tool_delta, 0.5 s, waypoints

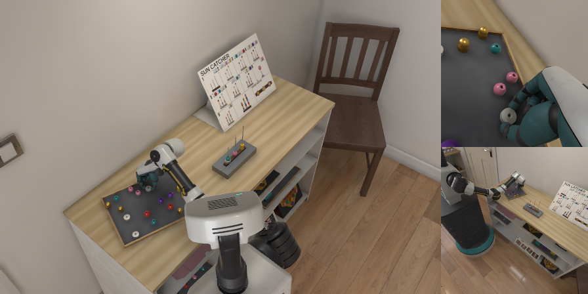R -283 1242 984, -3 99 -13, -98 0 18, 10, tips 15 28 125, 15 63 127, 7 43 74, -10 41 66, -21 39 60. Base. Camera 2063, 0 72 70, 100 0 0

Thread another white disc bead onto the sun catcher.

R494488487500500500490t500509497i501490496m500500495r500500495l501500496 B501500500
